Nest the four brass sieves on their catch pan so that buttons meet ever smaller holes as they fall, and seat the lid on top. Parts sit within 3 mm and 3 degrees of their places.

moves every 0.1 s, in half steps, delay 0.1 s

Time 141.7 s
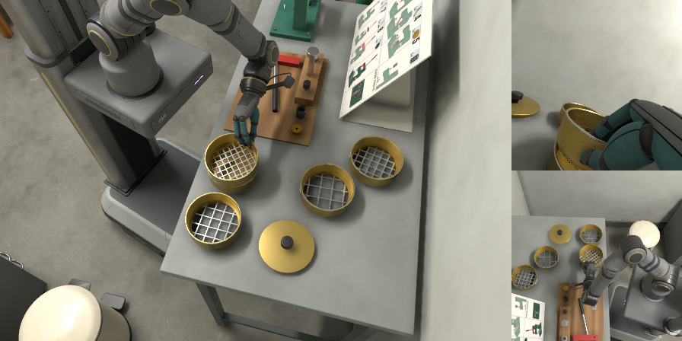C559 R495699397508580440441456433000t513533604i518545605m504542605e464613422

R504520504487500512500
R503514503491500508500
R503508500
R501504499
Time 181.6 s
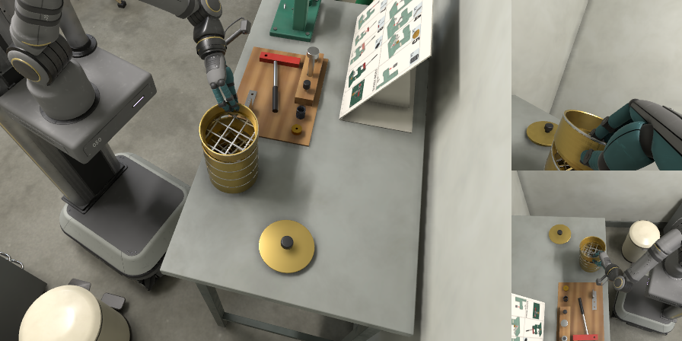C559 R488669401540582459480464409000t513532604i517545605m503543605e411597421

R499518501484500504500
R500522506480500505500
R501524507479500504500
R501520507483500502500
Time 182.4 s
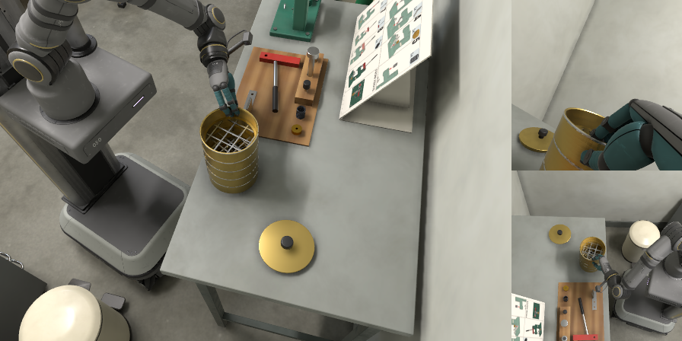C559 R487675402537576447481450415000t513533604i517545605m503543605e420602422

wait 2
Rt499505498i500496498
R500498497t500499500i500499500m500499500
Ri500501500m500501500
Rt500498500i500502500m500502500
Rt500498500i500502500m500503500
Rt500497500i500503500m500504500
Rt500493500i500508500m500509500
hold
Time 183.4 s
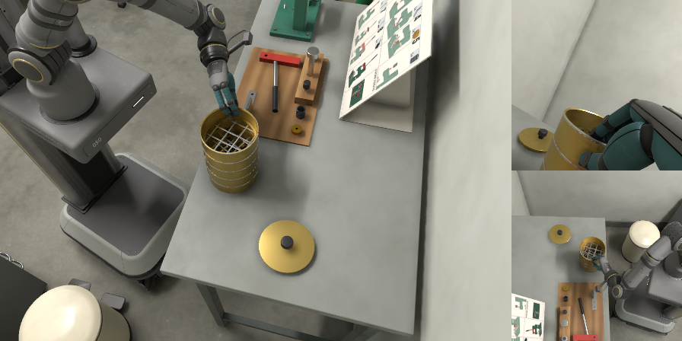C559 R487675402536576447482450415005t513529604i518548606m503546605e420602422

Rt500496501i500505500
R499496499m500503501
R499478499t500494501i500506500m500507501
R499456499t500489500i500512500m500512500
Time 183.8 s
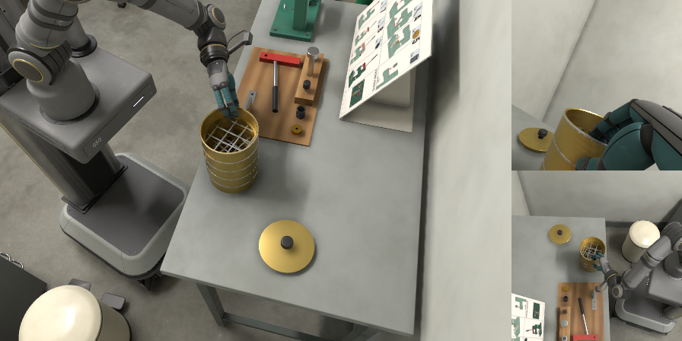C559 R487674402536576447482450415018t513524605i518554605m503554605e420602422

R499436499t500485500i500515500m500515500
R504426493501498499500
R525436468507490499500
R547450436514480500500m500503500
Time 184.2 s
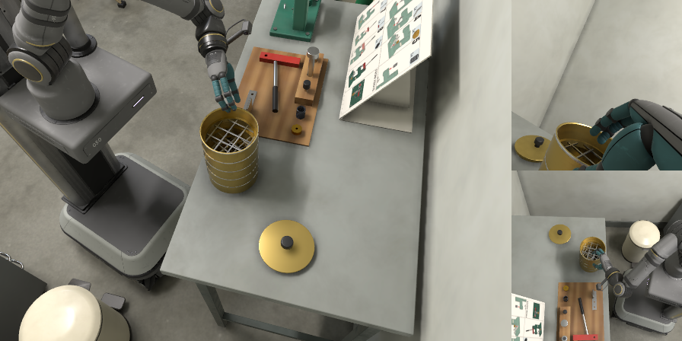C559 R488664402537577447482450415047t512510605i518569606m503569605e413597422

R563472410518470502500
R568486394521466502500
R564500384523464501500
R560506380523464501500
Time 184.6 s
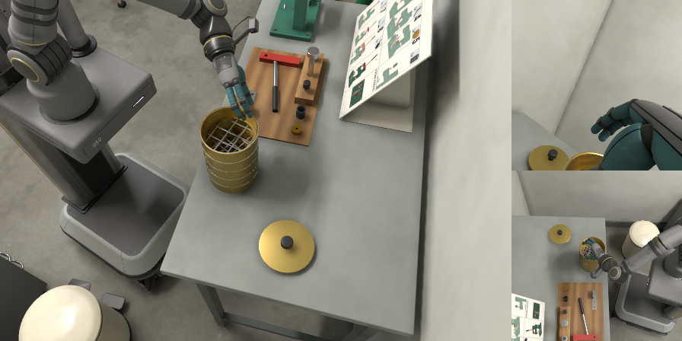C559 R497660390542581460494458409050t513508605i518570605m503571605e408596419

R552516377523462501500
R548524375524462499500e500516436
R539534375524462499500
R533542378524462499500
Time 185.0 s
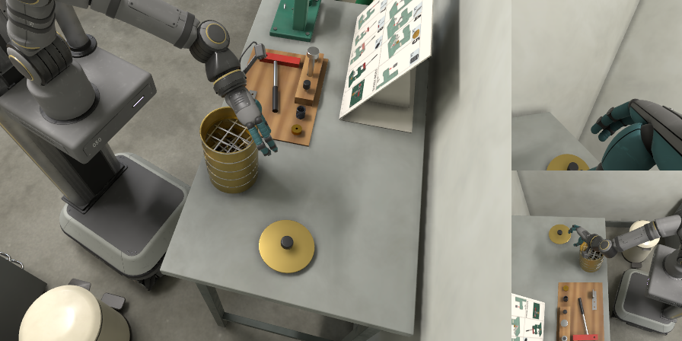C559 R507662371548586481514471405050t513508605i518570605m503571605e408597411

R528552383525462501500
R523564390525462501500
R519578400524462499500
R514588410523462498500
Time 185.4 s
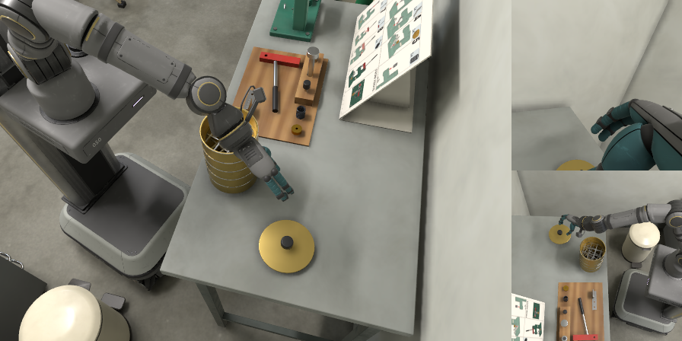C559 R513672350548587507538487408050t513508605i518570605m503571605e409608391

R511596424523464498500
R505598438520468498500
R501588458517476498500
R499570473511484498500
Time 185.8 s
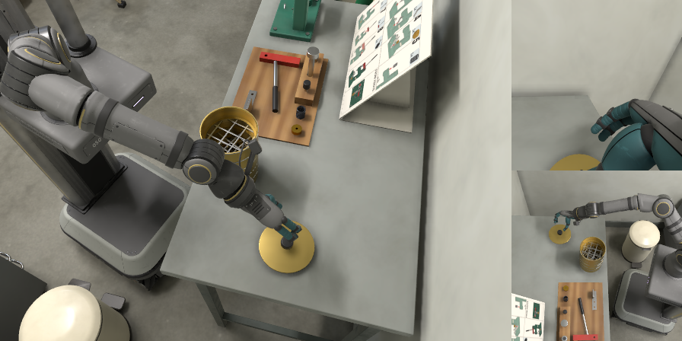C559 R514685339545586525554496416050t513508605i518570605m503571605e407625375

R499542487507492499500
hold
hold
hold
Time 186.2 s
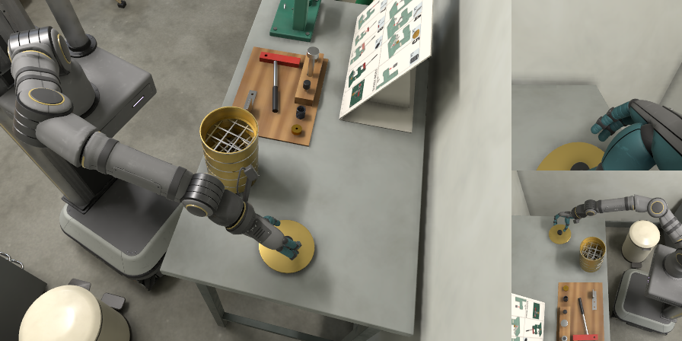C559 R514695336544584533560500420050t513508605i518570605m503571605e406637369

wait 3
R501498501
hold
R501498501
hold
hold
R501518501t500504500i500495500m500495500
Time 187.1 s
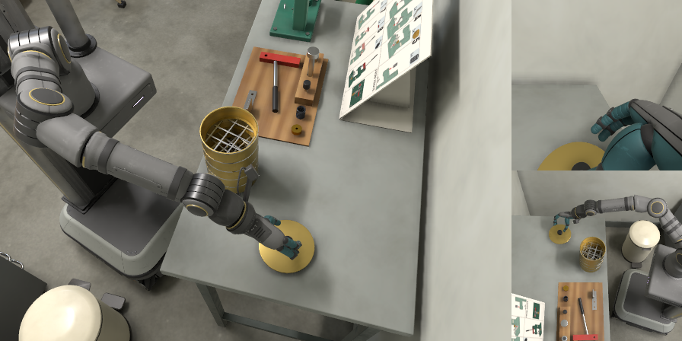C559 R514694336544584533560500420050t513508605i518570605m503571605e406637369

R504538502
R506556500m500495500
R504560499t500503500i500495500m500495500
R501554499t500504500i500495500m500495500
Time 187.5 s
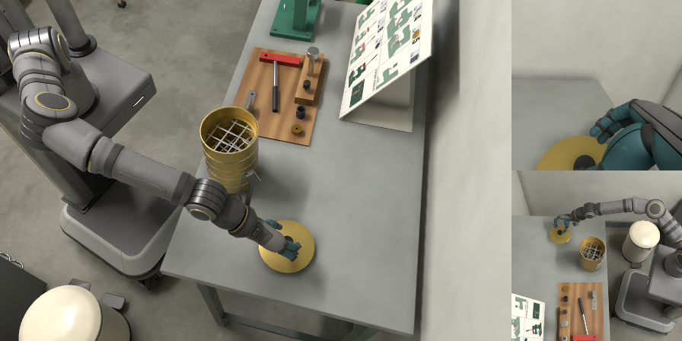C559 R515701337544584533560500420042t513511605i518566606m503566605e407640369

R500540500i500495500m500495500
R500524500t500504500i500494500m500495500
Rt500505500i500494500m500495500
Rt500506500i500494500m500495500
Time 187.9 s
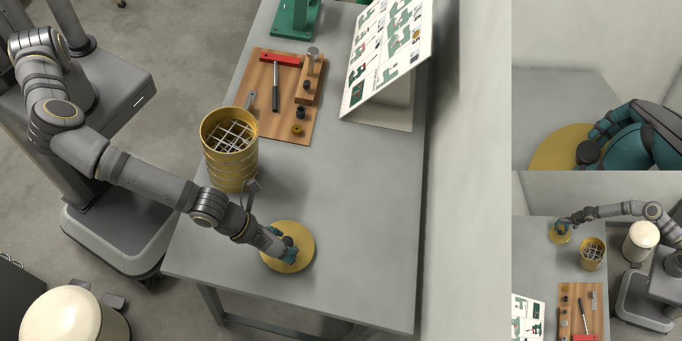C559 R515708337544584533560500420032t513515605i518559606m503560605e408644369

Rt500506500i500494500m500495500
Rt500506500i500494500m500495500
Rt500501500i500499500m500494500
Rt500508498i500494498m500498499
Rt501516496i500490497m500497498
Rt501520494i499489496m501496497
